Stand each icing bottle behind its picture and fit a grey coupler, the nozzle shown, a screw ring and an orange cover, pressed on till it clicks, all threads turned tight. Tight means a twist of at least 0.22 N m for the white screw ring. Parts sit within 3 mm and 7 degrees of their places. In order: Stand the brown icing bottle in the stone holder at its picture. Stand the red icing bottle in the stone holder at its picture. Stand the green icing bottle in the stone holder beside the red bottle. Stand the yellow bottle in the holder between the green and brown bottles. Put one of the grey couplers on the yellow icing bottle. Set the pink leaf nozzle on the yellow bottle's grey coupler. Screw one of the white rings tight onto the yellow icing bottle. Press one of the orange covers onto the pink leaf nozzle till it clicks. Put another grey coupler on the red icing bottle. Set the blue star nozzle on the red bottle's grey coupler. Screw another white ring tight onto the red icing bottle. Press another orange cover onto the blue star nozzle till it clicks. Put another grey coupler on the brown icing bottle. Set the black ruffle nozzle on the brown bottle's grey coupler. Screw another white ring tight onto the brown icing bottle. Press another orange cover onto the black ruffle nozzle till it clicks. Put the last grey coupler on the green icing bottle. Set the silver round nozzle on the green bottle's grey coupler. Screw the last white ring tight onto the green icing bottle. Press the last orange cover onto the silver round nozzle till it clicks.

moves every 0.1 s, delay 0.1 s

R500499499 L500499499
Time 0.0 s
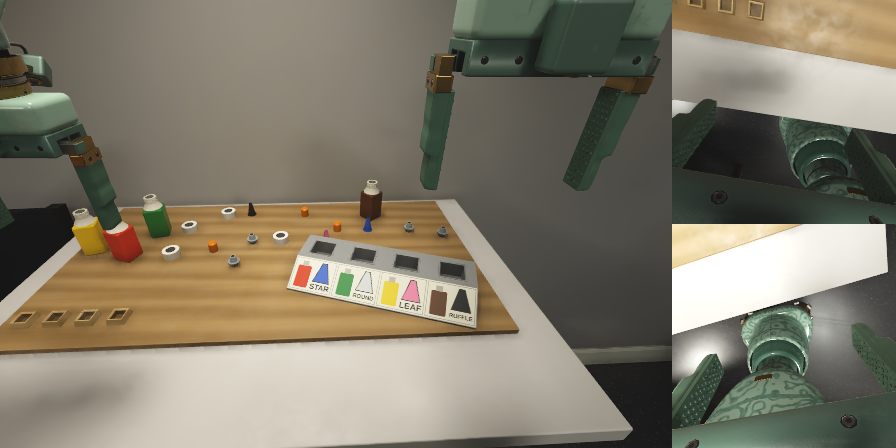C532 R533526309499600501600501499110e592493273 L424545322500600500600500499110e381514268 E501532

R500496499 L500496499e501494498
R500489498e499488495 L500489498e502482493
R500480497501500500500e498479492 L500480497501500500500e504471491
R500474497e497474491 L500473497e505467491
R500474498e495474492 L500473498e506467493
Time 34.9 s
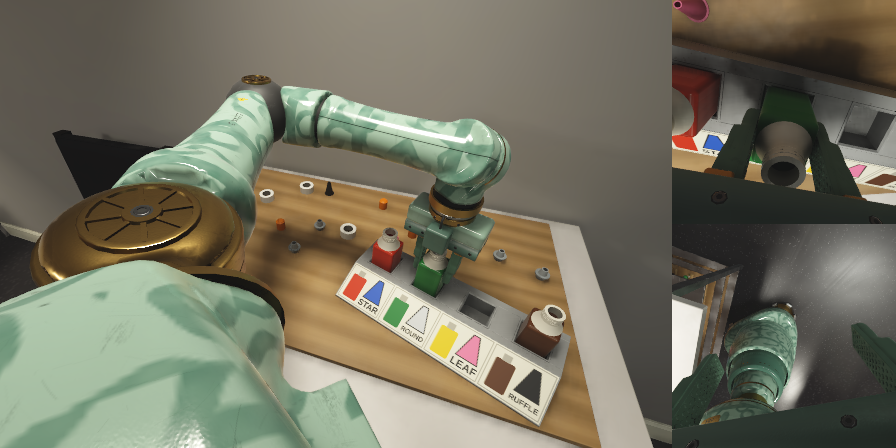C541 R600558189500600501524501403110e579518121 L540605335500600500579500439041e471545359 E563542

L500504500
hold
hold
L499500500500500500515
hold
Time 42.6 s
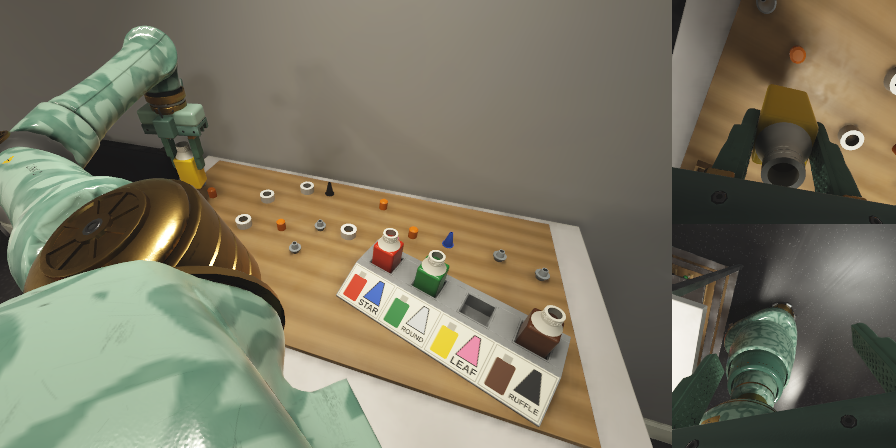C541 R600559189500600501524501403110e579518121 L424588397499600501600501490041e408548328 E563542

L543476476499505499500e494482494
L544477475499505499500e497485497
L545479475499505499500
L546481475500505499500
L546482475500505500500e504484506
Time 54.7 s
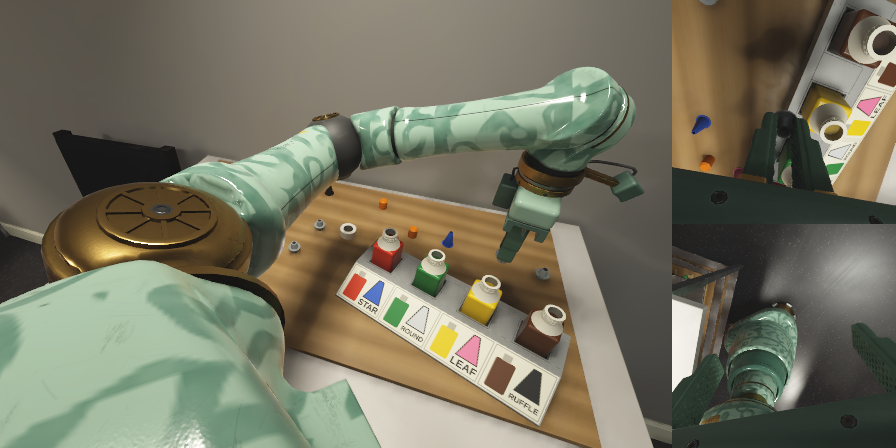C541 R600558189500600501524501403110e579518121 L561586327501600501441501420014e497553354 E563542

L484499478499517501500
L492503489499509501500
hold
L500500499500501500500
hold
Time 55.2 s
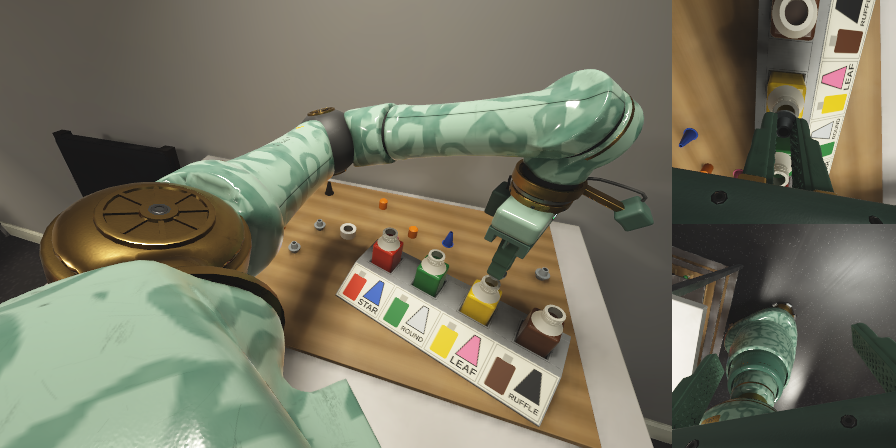C541 R600558189500600501524501403110e579518121 L557586322500600500428500430014e496553354 E563542

L499500500
L499503500
L498507499
L498509499
L499509499
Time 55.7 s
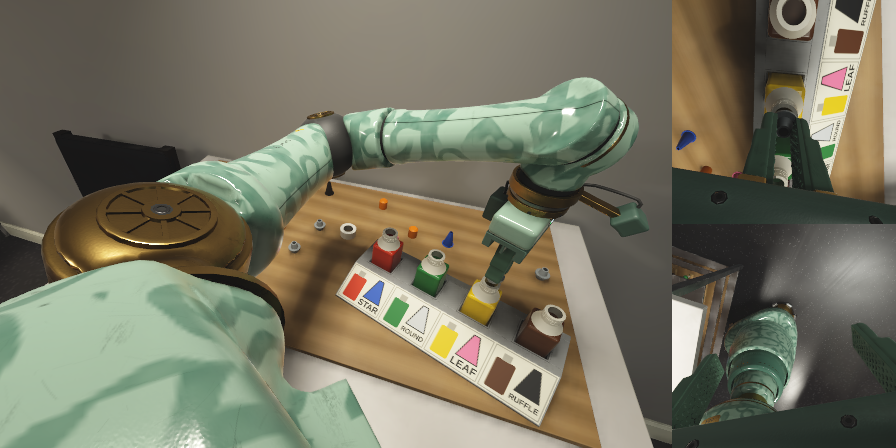C541 R600558189500600501524501403110e579518121 L556589321500600500428500430014e495555354 E563542

L500507500
L500506500
hold
hold
hold
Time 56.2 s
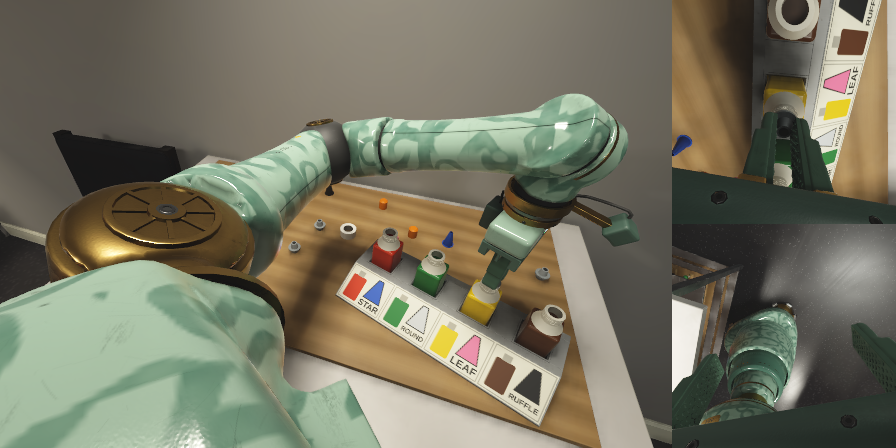C541 R600558189500600501524501403110e579518121 L556591321500600500428500430014e495557354 E563542

L499500499500500500515
hold
L500499500
hold
hold
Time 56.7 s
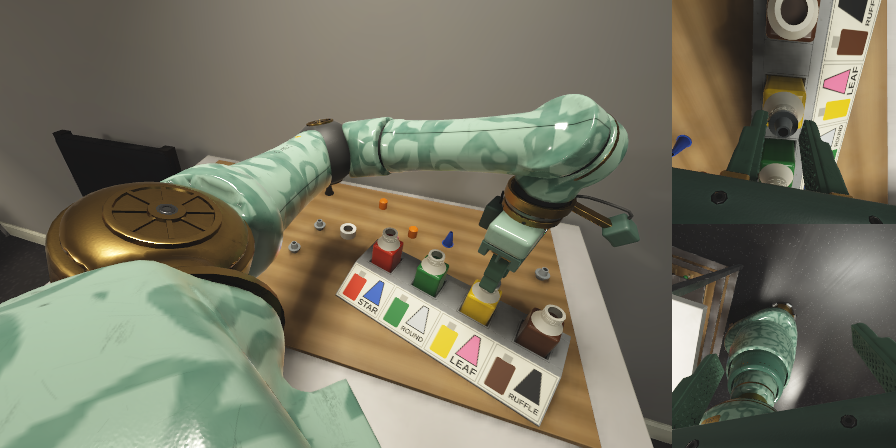C541 R600558189500600501524501403110e579518121 L556591321500600500428500430029e495557354 E563542

hold
L496494505500500500507
L491490512500501500500
L486491522499507499500
L481495529498514499500
L479499532498521499500
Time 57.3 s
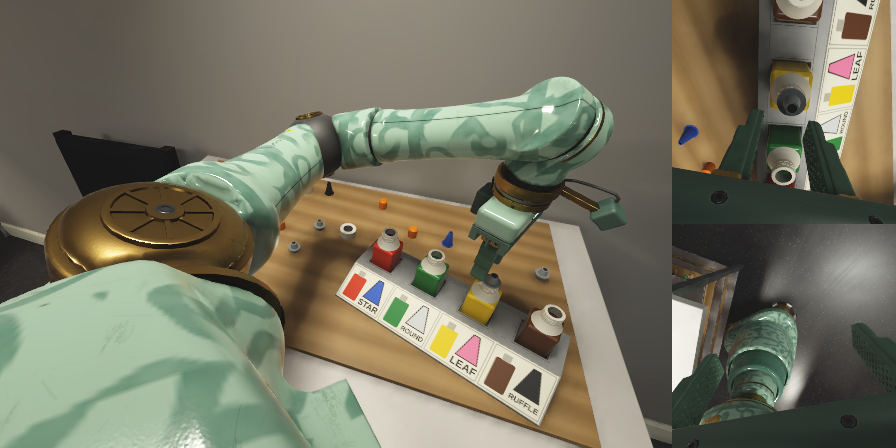C541 R600558189500600501524501403110e579518121 L552588328501600499423500436036e486556357 E563542

L480503532497526499500
L480506532497528499500
L480507532497529499500
L480509532497530499500
L480512531496530500500
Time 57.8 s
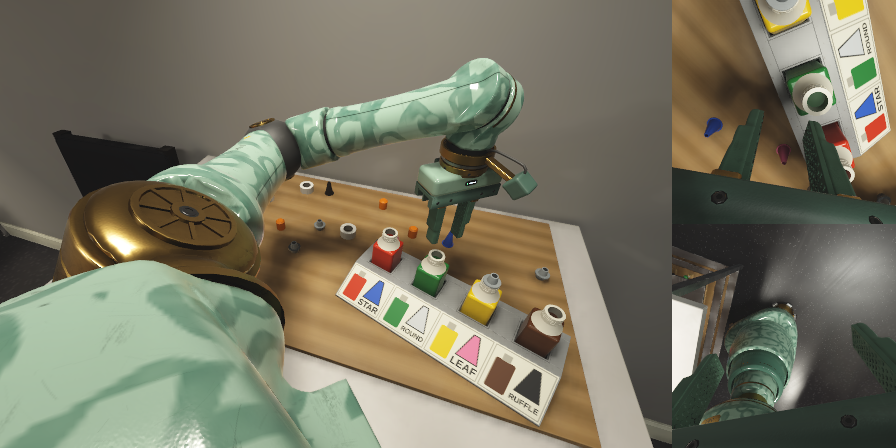C541 R600558189500600501524501403110e579518121 L541591346502600492402500480036e471560357 E563542

L481516530496529501500
L482519527497529501500e487505498
L484523525497529501500e490505498
L487526521497528501500
L492525513497524501500
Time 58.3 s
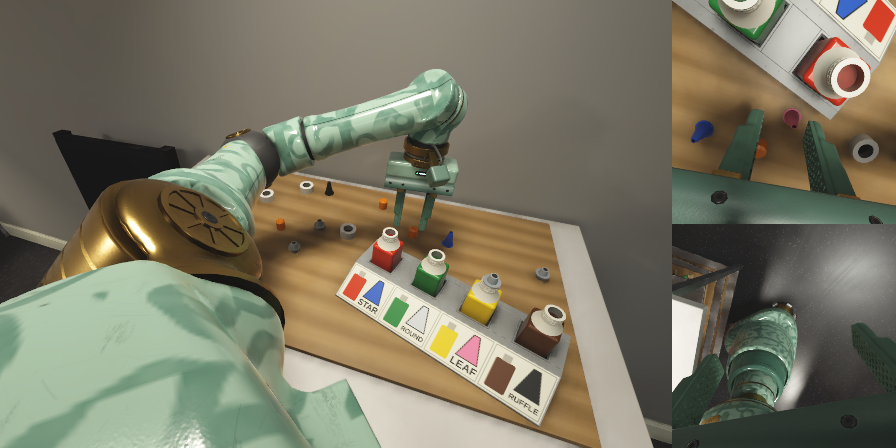C541 R600558189500600501524501403110e579518121 L532601361495599486406500533036e465564355 E563542

L496521506498518501500
L498512502500510500500
hold
L500500499
hold
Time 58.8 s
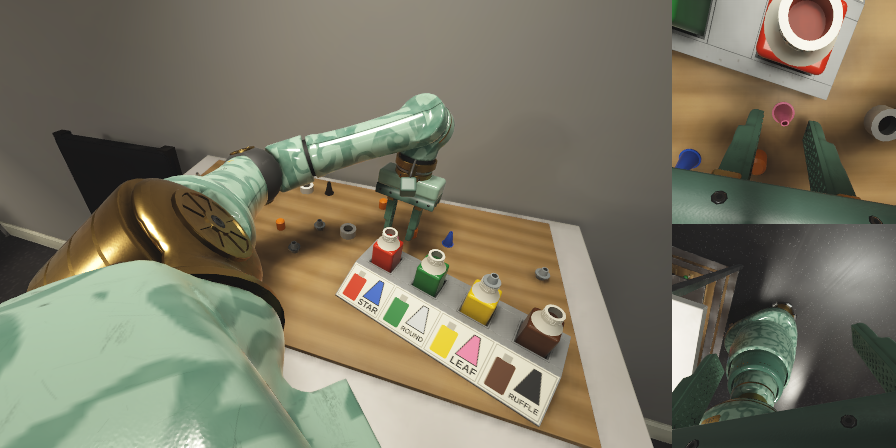C541 R600558189500600501524501403110e579518121 L530609364491599485415500553036e466568354 E563542

hold
hold
L500499500
L501499500
hold
hold
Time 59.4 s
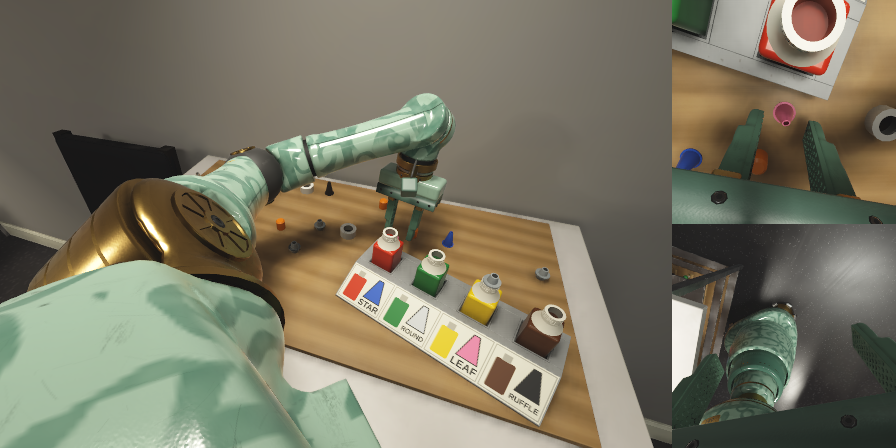C541 R600558189500600501524501403110e579518121 L531609363491599486415500553036e466568354 E563542

hold
L498512501
L497524502
L498523501
L499515500
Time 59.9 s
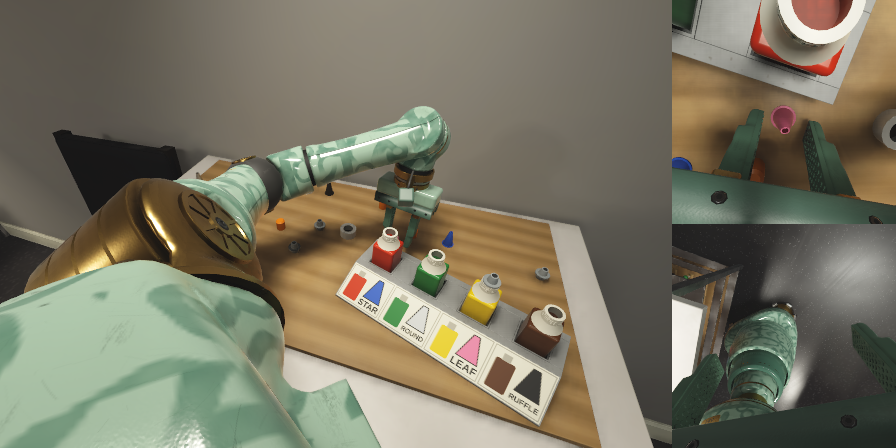C541 R600558189500600501524501403110e579518121 L530616364491599485415500553036e466573352 E563542

L499507500
hold
hold
hold
L500499500500500501477
hold
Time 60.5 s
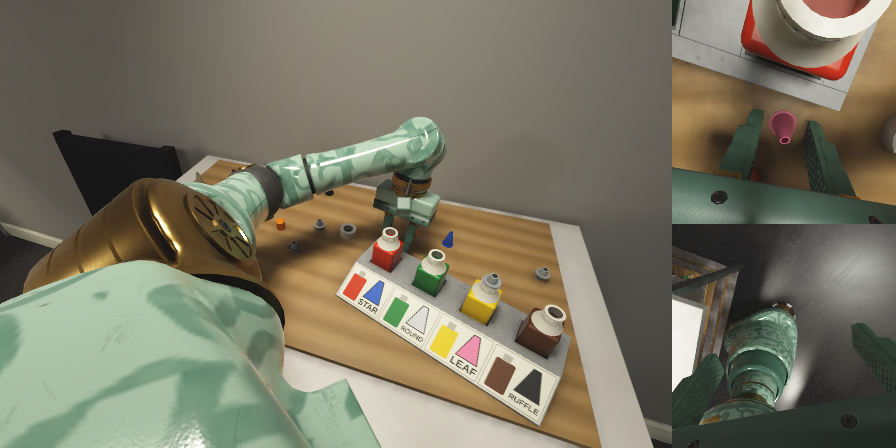C541 R600558189500600501524501403110e579518121 L530618364491599486415500553036e466574351 E563542

hold
hold
hold
hold
L501491498
L502481497500499500500
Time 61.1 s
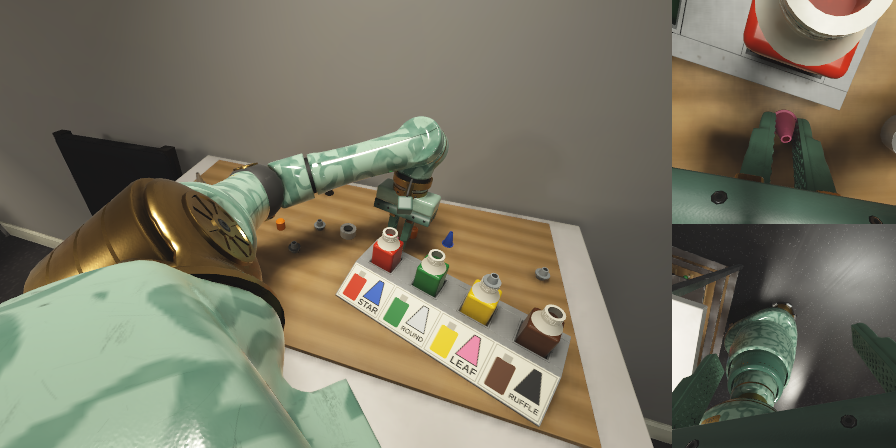C541 R600558189500600501524501403110e579518121 L530617364490598485415500553016e466573352 E563542

L504472493500493499500
L507468487500486499500
L510468483500479500500
L512471480499474500500
L514473477499471500500e505487504
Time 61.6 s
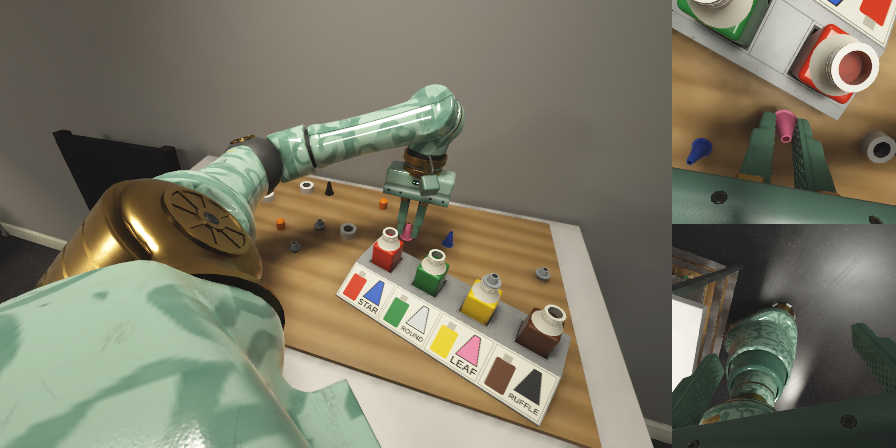C541 R600558189500600501524501403110e579517121 L535601357496599484403500526016e467562356 E563542

L515475475500470500500
L517477473500470500500
L517479472500471499500
L518481471500471499500
L518483470499470499500
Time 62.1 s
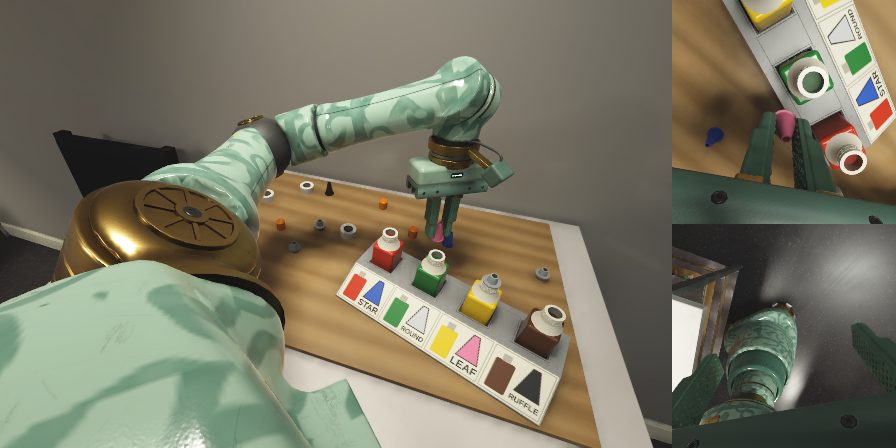C541 R600558189500600501524501403110e579518121 L544589342505599484404500472016e472557358 E563542

L519485469499470500500
L519487469500471500500
L520490469500471499500
L519494469499471499500
L514502476499476500500e519502497
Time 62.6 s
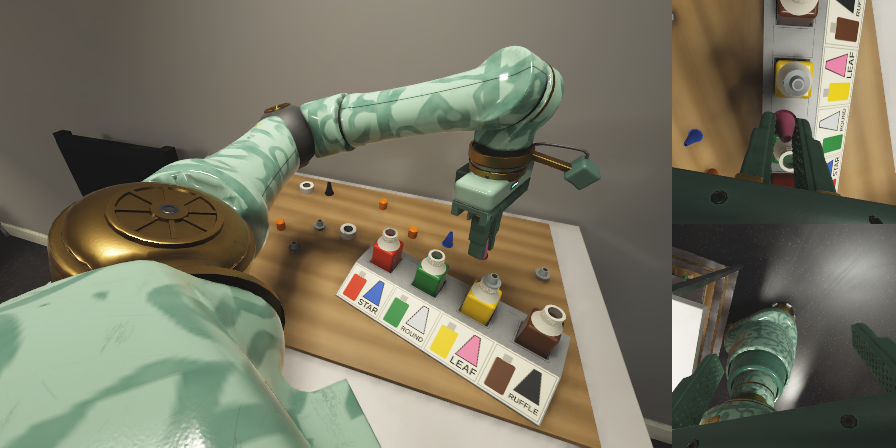C541 R600558189500600501524501403110e579518121 L554583325513599489433500426016e483553358 E563542

L509508484500482500500
L505507492500490499500
hold
hold
hold
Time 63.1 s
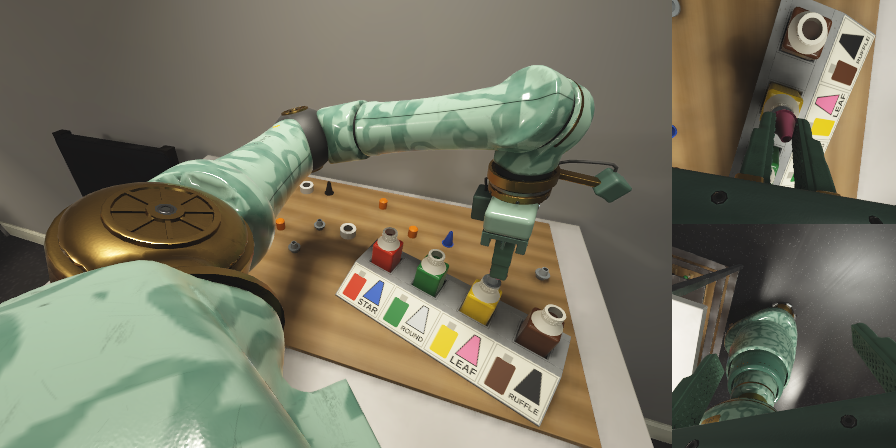C541 R600558189500600501524501403110e579517121 L557585321515598491446500416016e487554357 E563542

L499503501
L498506502
L499509501
L499509500
L500508500
